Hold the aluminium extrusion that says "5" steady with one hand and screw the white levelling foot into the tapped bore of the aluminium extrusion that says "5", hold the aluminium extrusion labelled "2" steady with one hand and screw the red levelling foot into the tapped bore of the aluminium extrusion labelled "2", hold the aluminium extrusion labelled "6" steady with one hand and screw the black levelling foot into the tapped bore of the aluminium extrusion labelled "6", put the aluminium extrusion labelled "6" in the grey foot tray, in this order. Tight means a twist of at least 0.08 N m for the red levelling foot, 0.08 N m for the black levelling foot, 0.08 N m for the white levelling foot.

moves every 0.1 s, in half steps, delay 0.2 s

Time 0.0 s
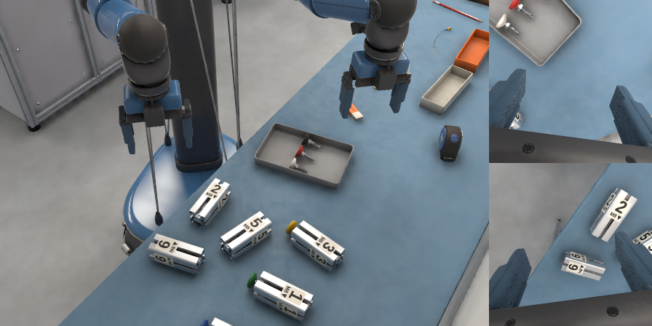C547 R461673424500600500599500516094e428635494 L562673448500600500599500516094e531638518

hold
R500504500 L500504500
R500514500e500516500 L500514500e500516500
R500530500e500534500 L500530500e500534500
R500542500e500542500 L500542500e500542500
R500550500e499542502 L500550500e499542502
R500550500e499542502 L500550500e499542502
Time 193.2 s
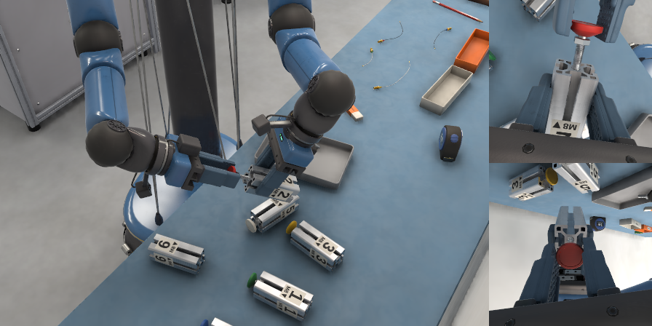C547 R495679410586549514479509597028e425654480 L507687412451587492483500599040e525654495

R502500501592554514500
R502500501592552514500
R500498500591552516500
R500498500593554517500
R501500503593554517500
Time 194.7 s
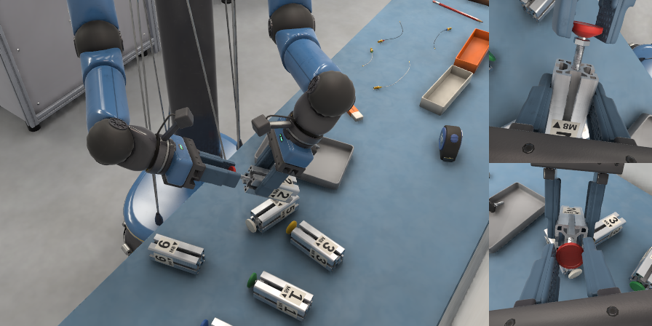C547 R495679410585551514529477407028e425654479 L507688412451587492484500599040e525654495

R499500502591552516500
R500500500591552516500
R502500501585550515500
R501500503553532510500
hold
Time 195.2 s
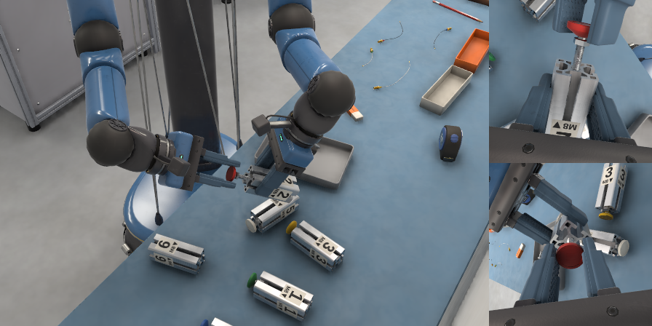C547 R495679410585550515474566429028e425654479 L507687412451587492483500599040e525654495

hold
hold
R500500500500500500514
R500500500500500500507
hold
hold
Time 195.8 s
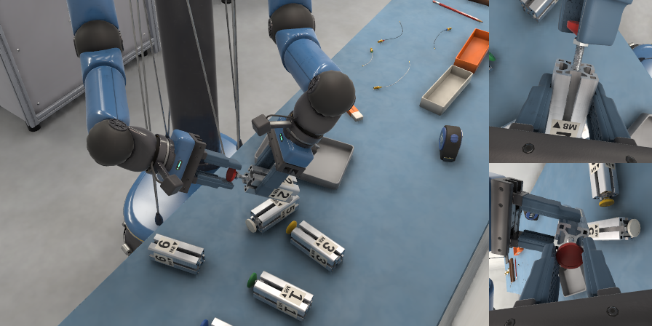C547 R496679410585550514462579451028e425654479 L507687412450587492484500599040e525654495

hold
hold
R499498502477486497500
R499498502438462490500
R500498500409446484500
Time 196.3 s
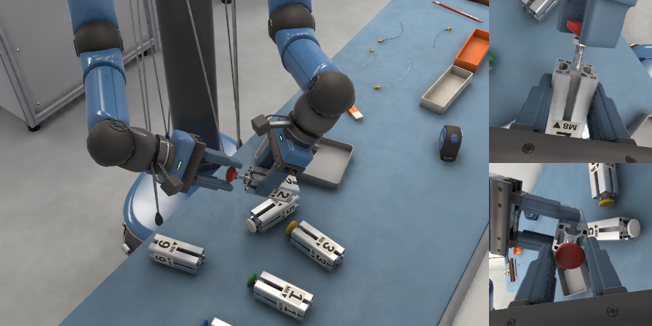C547 R496679410585550514462579451035e425654479 L507687412451587492484500599040e525654495

R500500500400442484500
R500500500400442484500
R499498502400442484500
R499498502400442484500
R500500500401442482500
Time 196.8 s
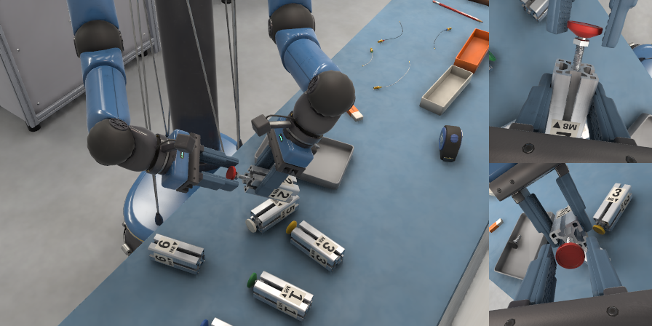C547 R496679410585551514506518402035e425654479 L507687412451587492484500599040e525654495

R500498500401442482500
R500498500400442484500
R500498500398442483500
R500498500398440483500
R499498502400442484500
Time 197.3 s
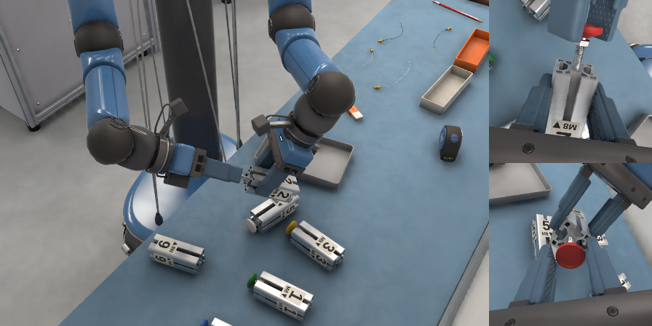C547 R496679410585551513549432446035e425655480 L507687412451587492484500599040e525654495

R499498502400442484500
R500498500400442484500
R500498500400442484500
R499500502400442484500
R499500502400442484500
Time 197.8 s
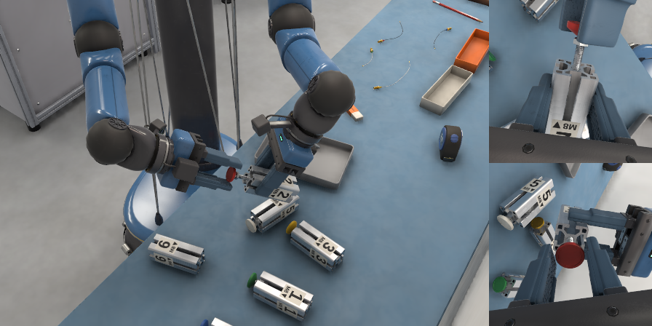C547 R496679410586550513537423552035e425655480 L507687412451587492484500599040e525654495

R500498500400442484500
R500498500400442484500
R499500502400442484500
R499500502400442484500
R499498502400442484500
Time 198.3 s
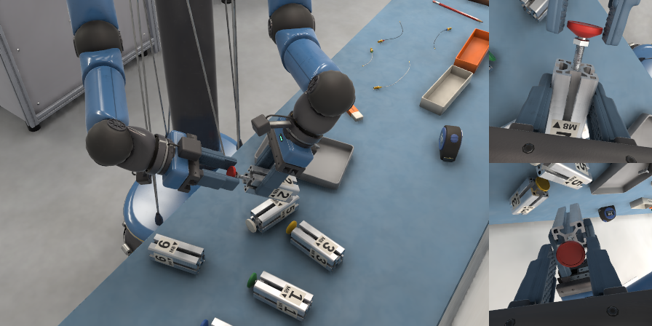C547 R495679410586549514483501599035e425654479 L507687412451587492484500599040e525654495

R499498502400442484500
R499500502400442484500
R500500500400442484500
R500500500423454487500
R499498502463478494500
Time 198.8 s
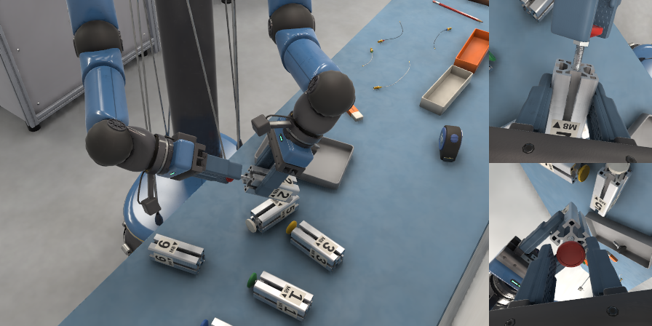C547 R495679410586550515449578535035e425654479 L507687412451587492484500599040e525654495

R499498502
hold
hold
R500500500500500500491
hold
hold
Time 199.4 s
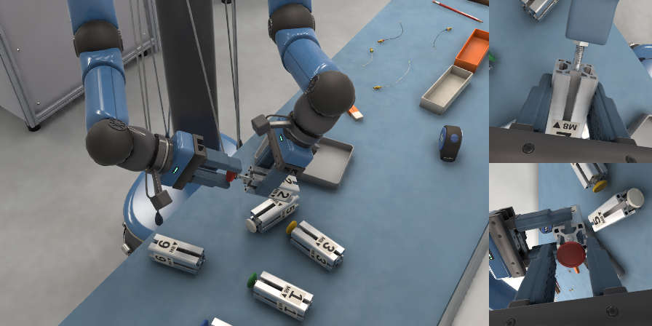C547 R495679410585550515450586494035e425654479 L507687412451587492484500599040e525654495

hold
R501498503523514503500
R501498503564538511500
R502498501592552514500
R500498500600558516500
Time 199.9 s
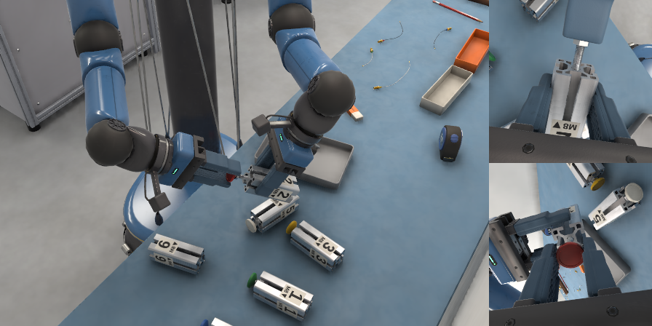C547 R495679410585550515448585510029e425654479 L507687412451587492484500599040e525654495

R500498500600558516500
R500498500600558516500
R502498501600558516500
R502498501599558518500
R502498501599558518500
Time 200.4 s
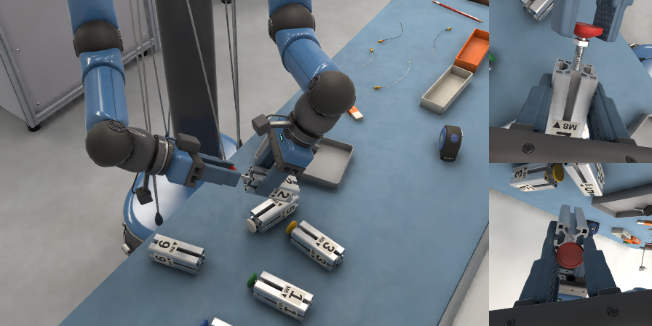C547 R495679410586549515471523593029e425654479 L507687412450586492484500599040e525654494

R500498500600558516500
R500500500600560516500
R500500500600560516500
R500498500600558516500
R500498500600558516500
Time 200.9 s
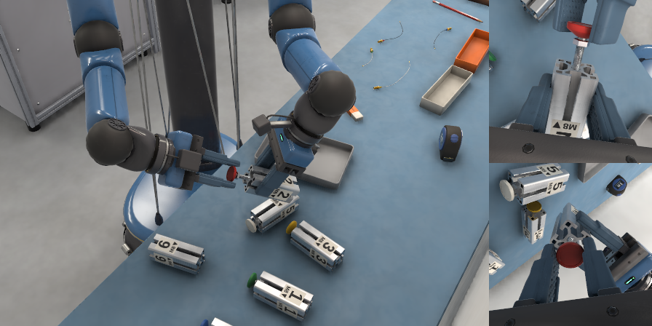C547 R495679410586550514526435572029e425654480 L507687412450586492484500599040e525654495

R502498501600558516500
R502498501600560516500
R500498500602560517500
R500498500600558516500
R500498500600558516500
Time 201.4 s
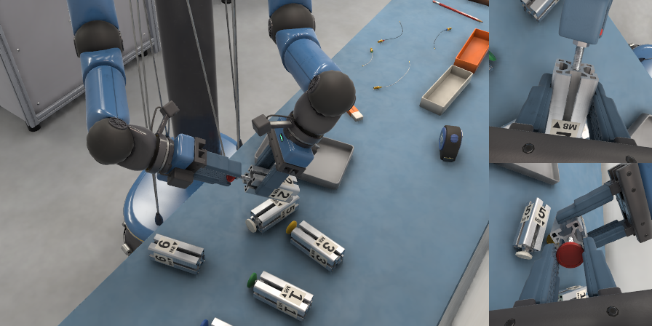C547 R496679410585550513552420469029e425655480 L507687412450587492483500599040e525654495

R499498502600558516500
R499498502600558516500
R502500501600558516500
R502500501600560516500
R499498502600558516500
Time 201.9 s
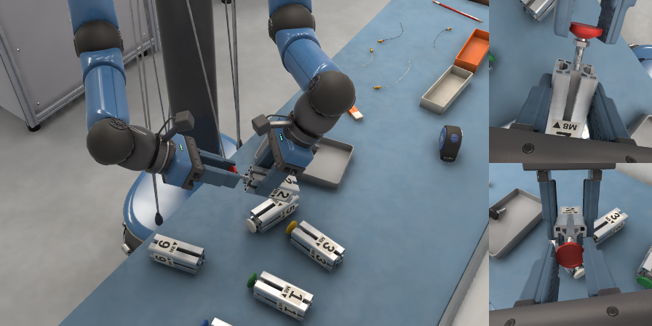C547 R495679410585551514519495402029e425654479 L507687412450586492483500599040e525654495

R499498502600558516500
R500498500600558516500
R502498501577544513500
R501498503537522506500
hold
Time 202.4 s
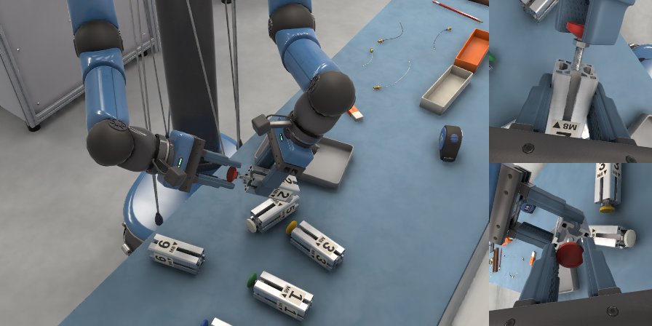C547 R496679410585550515469571436029e425654479 L507687412450586492484500599040e525654495

hold
hold
R500498500500498500506
hold
hold
hold
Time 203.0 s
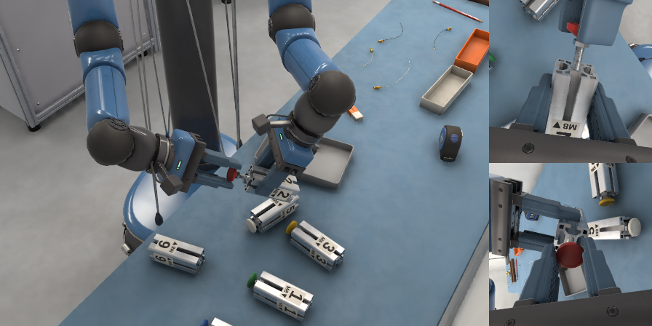C547 R496679410585550515462579452029e425654479 L507687412450586492484500599040e525654495

R499500502477488497500
R499500502436464489500
R499500502409446484500
R500500500400442484500
R500500500400442484500
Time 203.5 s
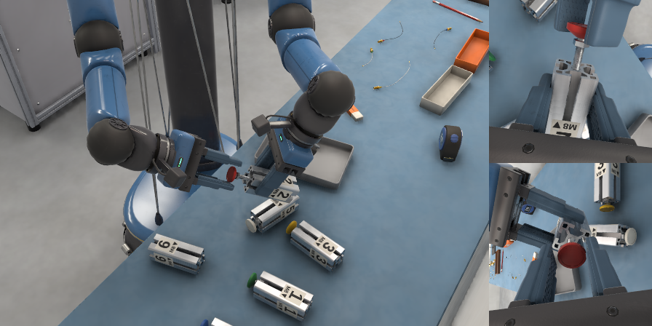C547 R496679410585551514468572439035e425654479 L507688412451587492484500599040e525654495

R500500500400442484500
R500500500400442484500
R499498502400440484500
R499498502400440484500
R500498500399442481500
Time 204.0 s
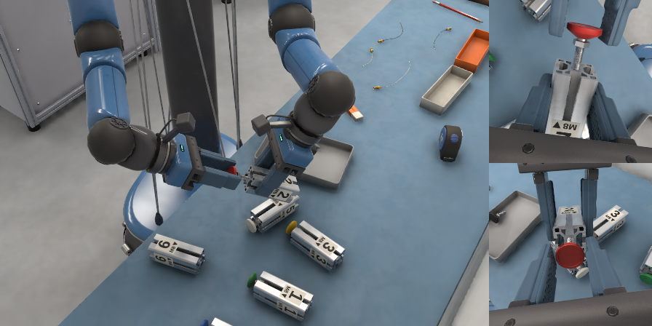C547 R496679410585551513527480406035e425654480 L507687412451587492484500599040e525654495

R502500501401442482500
R500500500400442484500
R500498500400442484500
R500498500400442484500
R502498501400442484500
